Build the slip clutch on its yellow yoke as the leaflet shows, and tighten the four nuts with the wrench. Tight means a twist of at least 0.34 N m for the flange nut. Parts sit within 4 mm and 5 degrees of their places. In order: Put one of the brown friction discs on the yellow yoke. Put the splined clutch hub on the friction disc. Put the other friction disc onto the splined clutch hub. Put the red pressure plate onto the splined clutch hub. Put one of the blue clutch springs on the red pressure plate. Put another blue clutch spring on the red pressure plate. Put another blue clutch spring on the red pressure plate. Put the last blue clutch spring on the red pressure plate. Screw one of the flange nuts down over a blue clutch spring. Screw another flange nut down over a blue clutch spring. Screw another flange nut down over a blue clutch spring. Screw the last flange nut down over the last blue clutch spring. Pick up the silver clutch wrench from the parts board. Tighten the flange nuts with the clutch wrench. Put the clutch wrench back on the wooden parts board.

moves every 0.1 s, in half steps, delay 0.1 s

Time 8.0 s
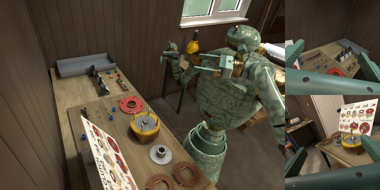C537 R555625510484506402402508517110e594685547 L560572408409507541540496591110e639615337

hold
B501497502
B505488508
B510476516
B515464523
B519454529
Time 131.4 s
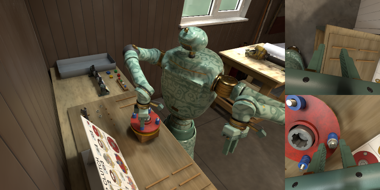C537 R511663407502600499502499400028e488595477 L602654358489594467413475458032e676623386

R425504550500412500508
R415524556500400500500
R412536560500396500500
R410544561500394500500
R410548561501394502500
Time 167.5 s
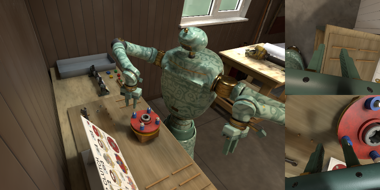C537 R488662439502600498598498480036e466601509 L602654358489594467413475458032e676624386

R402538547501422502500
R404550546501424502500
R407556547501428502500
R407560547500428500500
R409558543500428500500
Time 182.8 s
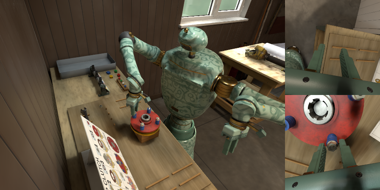C537 R500667428501600499458500409028e482584493 L602654358489594467413475458032e676624386

R501498502500428500500
R501500502500394500500
R500500500500384500500
R500500500500382500500
R500498500500382500500
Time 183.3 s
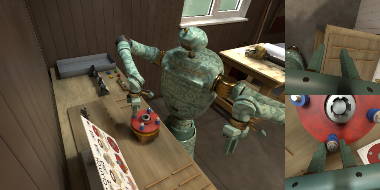C537 R500666428501600499534499406028e475594495 L602654358489594467413475458032e676624386

R500498500500382500500
R501500502500382500500
R501500502500382500500
R501500502500384500500
R500500500500382500500
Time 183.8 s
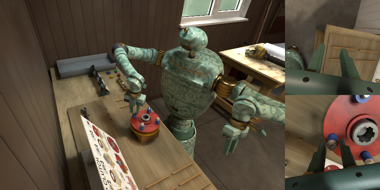C537 R500666428501600499599498487028e470605495 L602654358489594467413475458032e676624386

R500500500500382500500
R500500500500382500500
R501500502500384500500
R501500502500384500500
R500498500498382501500
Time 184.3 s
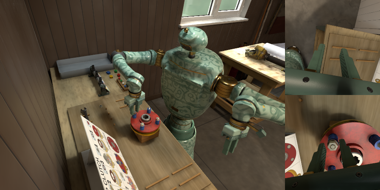C537 R500666428502600499557500582028e468616495 L602654358489594467413475458032e676624386

R500500500498384501500
R501500502500384500500
R501500502500384500500e502546492
R503500501500384500500
R503500501500382500500
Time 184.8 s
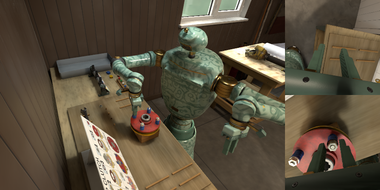C537 R500666429502600499454502589028e468628493 L602654358489594467413475458032e676624386

R500498500498382501500
R498500501498384501500
R501500502500382500500e504520495
R501500502500410500500
R500498500500456500500
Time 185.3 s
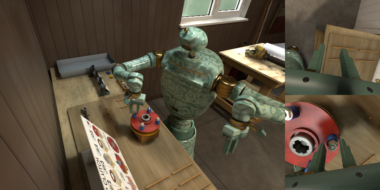C537 R499666429502600499400502502028e469635492 L602654358489594467413475458032e676624386

R501500502500488500479e500496500
hold
hold
hold
R501500502500526500500
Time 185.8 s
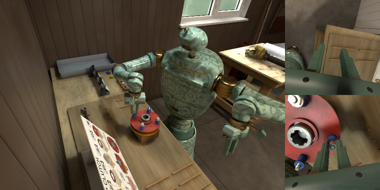C537 R499666428502600499400502490016e469635492 L602654358489594467413475458032e676624386

R501500502500572500500
R501500502500606500500
R501500502500618500500
R501500502500620500500
R501500502502620499500e499462505
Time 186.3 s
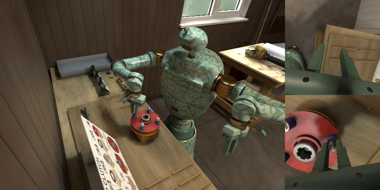C537 R499666428502600498423503563016e468625494 L602654358489594467413475458032e676624386

R501500502502618499500
R503500501500618500500
R503500501500618500500
R503500501502618499500
R502500499502616499500
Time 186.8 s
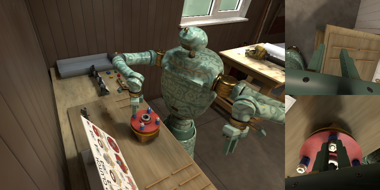C537 R499666429501600498521502598016e468614495 L602654358489594467413476458032e676623386

R502500499500618500500
R502500499500616500500
R502500499500616500500
R502500499500618500500
R502500499500616500500
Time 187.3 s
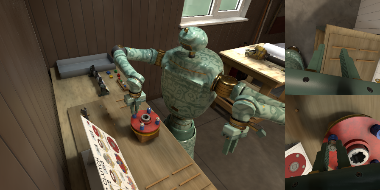C537 R500666429501600499596500527016e471602495 L602654358489594467413475458032e676623386

R502500499500616500500
R502500499500618500500
R502500499500618500500
R502500499500616500500
R499500498500616500500e518470499
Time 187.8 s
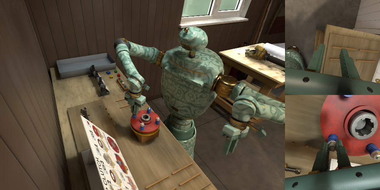C537 R500666428501600499568499427016e477591495 L602654358489594467413475458032e676623386

R499500498500618500500e509486499
R500500500500618500500e511486496
R500500500500618500500
R500500500500592500500
R500500500500546500500
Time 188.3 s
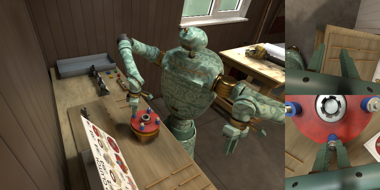C537 R500667428502600499469500405016e481585494 L602654358489594467413475458032e676624386

hold
hold
hold
R500500500500500500512
hold
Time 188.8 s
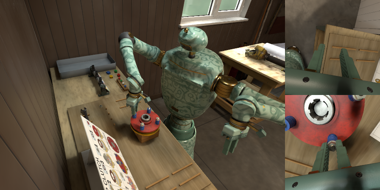C537 R500667428502600499458500409018e482584494 L602654358489594467413475458032e676624386

hold
hold
R501500502500472500500
R501498502500426500500
R500498500498396501500
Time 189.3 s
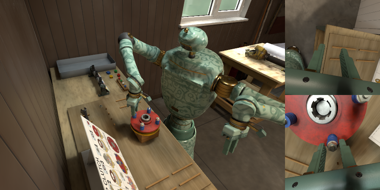C537 R500667428502600499482500402028e480587494 L602654358489594467413475458032e676624386

R498500501498386501500
R501500502500382500500
R501500502500382500500
R500500500500384500500
R500500500500384500500
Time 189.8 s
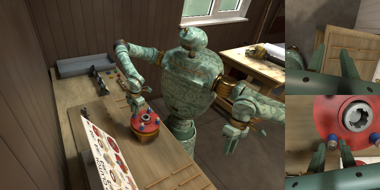C537 R500667428501600499578498438028e473599495 L602654358489594467413475458032e676624386

R500498500500384500500
R501498502500384500500
R501500502500382500500
R500500500500382500500
R500500500500382500500
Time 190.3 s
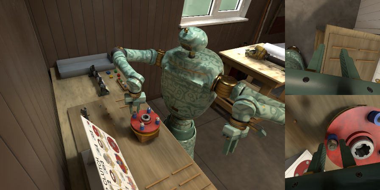C537 R500666428502600499591499541028e469610495 L602654358489594467413475458032e676624386

R501500502500384500500
R501500502498384501500
R500500500498382501500
R500500500500382500500
R501500502500384500500e500546493
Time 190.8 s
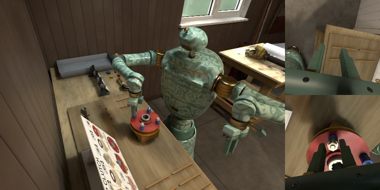C537 R500666428502600499506501600028e468621494 L602654358489594467413475458032e676624386

R501500502498382501500
R503500501498384501500
R503500501500382500500
R500500500501382502500e510544490
R498500501500384500500e508532493
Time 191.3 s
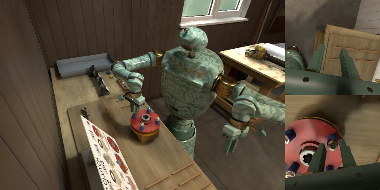C537 R500666428502600499414502552028e469633492 L602654358489594467413475458032e676624386

R501500502500382500500e502514496
R501498502500408500500
R500498500500456500500
R500500500500490500479
R501500502
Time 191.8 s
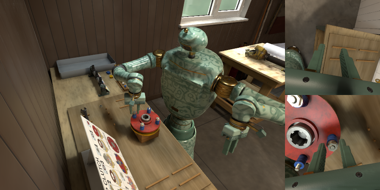C537 R499666429502600499400502490026e470636492 L602654358489594467413475458032e676624386

hold
hold
R501498502500526500500
R501500502500572500500
R501500502500606500500
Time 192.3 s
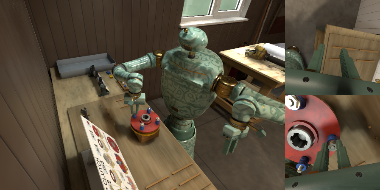C537 R499666428502600499401502514016e469633492 L602654358489594467413475458032e676624386

R501500502500618500500
R501500502500620500500
R501500502500618500500
R501500502500620500500
R503500501500616500500
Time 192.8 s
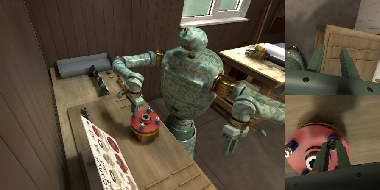C537 R499666428502600498467502594016e468621495 L602654358489594467413475458032e676624386

R503500501502616499500
R503500501502618499500
R502500499500618500500
R502500499500616500500
R502500499500616500500
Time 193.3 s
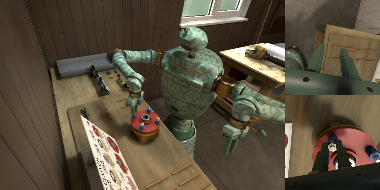C537 R500667429501600498569500573016e469609496 L602654358489594467413475458032e676624386

R502500499500616500500
R502500499500618500500
R502500499500618500500
R502500499500618500500
R502500499500616500500
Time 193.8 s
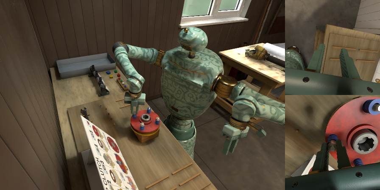C537 R500667429501600499596499473016e473598495 L602654358489594467413475458032e676624386

R502500499500618500500
R502500499500616500500
R500500500500618500500e519470496
R500500500500618500500e510486497
R500500500500618500500e508488498
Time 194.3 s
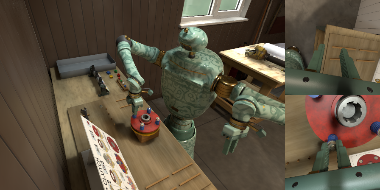C537 R500667428501600499520499402016e478589494 L602654358489594467413475458032e676624386

R500500500500618500500
R500500500500590500500
R500500500500544500500
R500500500500512500500
hold
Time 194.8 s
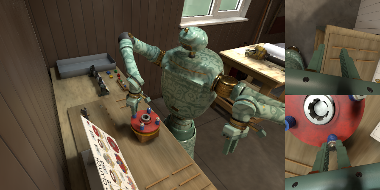C537 R500667428502600499458500409016e482585493 L602654358489594467413476458032e676623386

hold
R500500500500498500512
hold
hold
hold
R501498502500476500500
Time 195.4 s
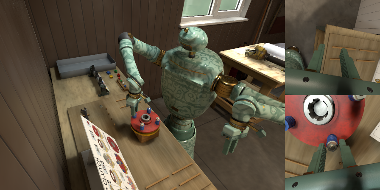C537 R500667428502600499458500409028e481585493 L602654358489594467413475458032e676623386

R501498502500432500500
R501500502500400500500
R498500501500388500500
R500498500500388500500
R500498500500386500500
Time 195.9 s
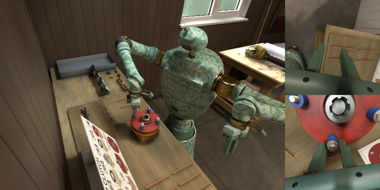C537 R500667428501600499531499405028e475594495 L602654358489594467413475458032e676623386

R501500502500388500500
R501500502500388500500
R500500500500388500500
R500500500500388500500
R500500500500390500500
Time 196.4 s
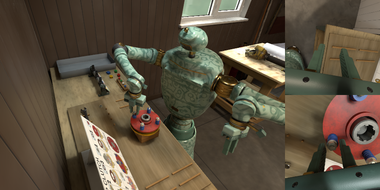C537 R500667428501600499598499480028e470605495 L602654358489594467413475458032e676623386

R501500502500388500500
R501500502500388500500
R501500502500388500500
R500500500500388500500
R500500500500388500500
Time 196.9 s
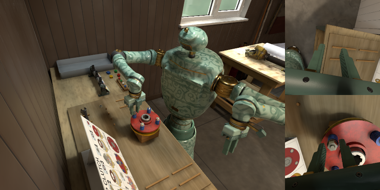C537 R500667428501600499566500575028e468616495 L602654358489594467413475458032e676623386

R500500500500388500500
R503500501500390500500e499544494
R501500502498388501500
R501500502498388501500
R500498500500412500500
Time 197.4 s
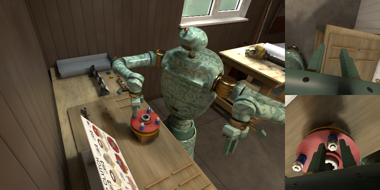C537 R500667428502600498468502595028e468627494 L602654358489594467413475458032e676624386

R500498500500458500500
R500500500500490500479
R501500502
hold
hold
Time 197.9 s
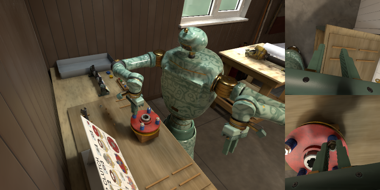C537 R499667428502600498442502581016e468629493 L602654358489594467413475458032e676624386

R503500501500524500500
R503500501500568500500
R503500501500598500500e499470505
R503500501500610500500
R503500501500610500500
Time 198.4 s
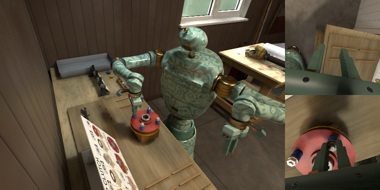C537 R499667428501600498491502600016e468623494 L602654358489594467413475458032e676623386

R503500501500610500500
R503500501500610500500
R503500501500612500500
R502500499500610500500
R502500499500610500500
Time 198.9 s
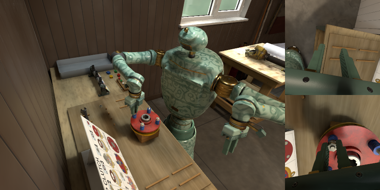C537 R500667429501600499580500560016e469611495 L602654358489594467413476458032e676623386

R502500499500610500500
R502500499500610500500
R502500499500608500500
R502500499500610500500
R502500499500610500500
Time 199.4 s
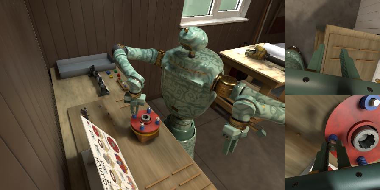C537 R500667429501600499593499463016e472601495 L602654358489594467413475458032e676623386

R502500499500608500500
R500500500500608500500
R500500500500608500500
R500500500500610500500
R500500500500610500500
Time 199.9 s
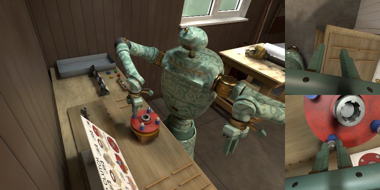C537 R500667428502600499518499402016e477590494 L602654358489594467413475458032e676623386

R500500500500586500500
R500500500500542500500
hold
hold
R500500500500500500512
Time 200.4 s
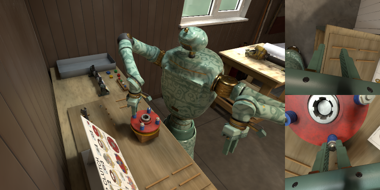C537 R500667428502600499469499405016e480586494 L602654358489594467413475458032e676623386

hold
hold
hold
R499496503
R498478504500496500500
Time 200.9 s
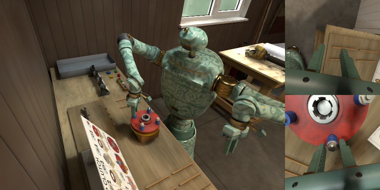C537 R500667428502600499469499405028e480586494 L602654358489594467413475458032e676623386

R492462509500486500500
R468470528500456500500
R442492547501422502508
R425516559500402500500
R422532561500394500500
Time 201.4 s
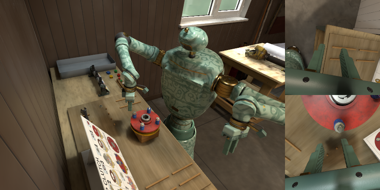C537 R489663437502600499520498402036e472591506 L602654358489594467413475458032e676623386

R422542561500394500500
R423546563501392502500
R423546563501392502500
R423546563501392502500
R423548563500392500500
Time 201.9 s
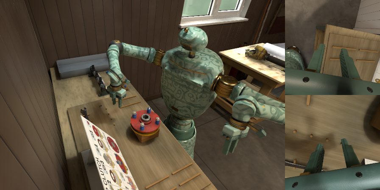C537 R467675453501600498593498464036e461611526 L602654358489594467413475458032e676623386

R423548563500392500500
R423548563501394502500
R423546563501394502500
R427544558500396500500
R433540552498406501500
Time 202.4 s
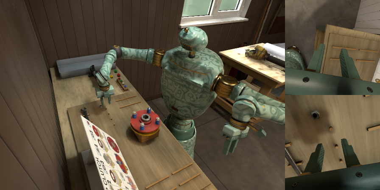C537 R446688469501600498582500557036e461625541 L602654358489594467413475458032e676623386

R449532541499428503500
R468520528499452503500
R485508513500474500500
hold
hold
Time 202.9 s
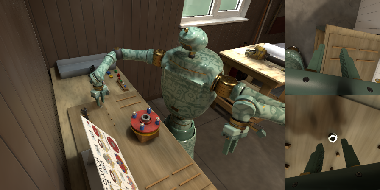C537 R438693475501600497553502585036e461629545 L602654358489594467413475458032e676623386

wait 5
R500498500
hold
hold
hold
R499514503
R497530506
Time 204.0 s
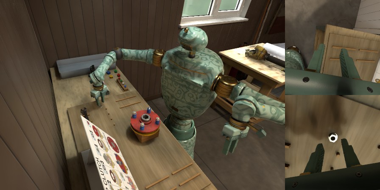C537 R438694475501600497554502584036e461629545 L602654358489594467413475458032e676623386

R497536506
R499530503
R500518500499500503500
hold
hold
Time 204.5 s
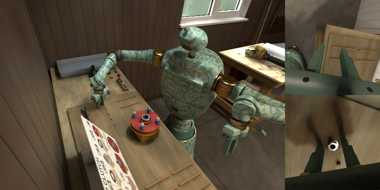C537 R437700476500600497554502584036e461632544 L602654358489594467413475458032e676623386

hold
R500500500500500500471
hold
R503498501
hold
hold
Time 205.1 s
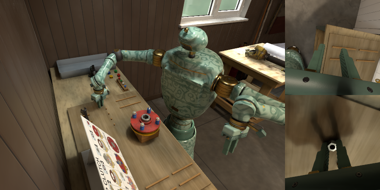C537 R437700476500600497554502584016e461632545 L602654358489594467413475458032e676623386

R500500500
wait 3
R504478500500498500500
R511458496500490500500
R537452484500462500500e498478497
R566458471499434498500
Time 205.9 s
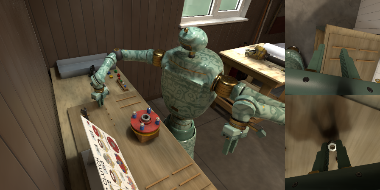C537 R439695475500600497548503588016e461629545 L602654358489594467413475458032e676623386

R590458460500414500500
R603456455502402499500
R607454453502396499500
R607456453501394497500
R607456453499394498500
